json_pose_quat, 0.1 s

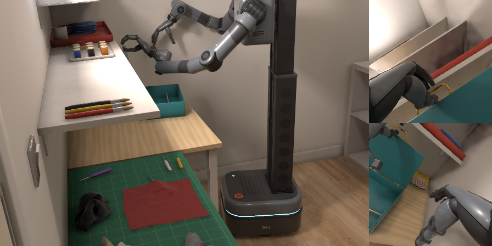R 533 -290 1094, 0 0 -100, 100 0 0, 96, tips 17 -13 122, 29 106 124, 6 107 125, -18 107 121. L 730 -2 1148, 99 9 -14, -14 -2 -99, 23, tips 17 -26 124, 25 -65 124, 6 -65 124, -14 -65 121. Base. Camera 422 2197 1581, 1 -93 -38, -100 2 -6
{"right": {"position": [0.533, -0.290, 1.094], "rotation": [0.000, -0.707, -0.707, 0.000], "gripper": 0.096, "thumb": [0.017, -0.013, 0.122], "index": [0.029, 0.106, 0.124], "middle": [0.006, 0.107, 0.125], "ring": [-0.018, 0.107, 0.121]}, "left": {"position": [0.730, -0.002, 1.148], "rotation": [0.483, -0.560, 0.507, -0.443], "gripper": 0.023, "thumb": [0.017, -0.026, 0.124], "index": [0.025, -0.065, 0.124], "middle": [0.006, -0.065, 0.124], "ring": [-0.014, -0.065, 0.121]}, "base": [0.000, 0.000, 0.000]}

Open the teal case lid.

{"right": {"position": [0.532, -0.290, 1.094]}, "left": {"position": [0.716, -0.003, 1.151], "gripper": 0.022, "thumb": [0.016, -0.027, 0.124]}}
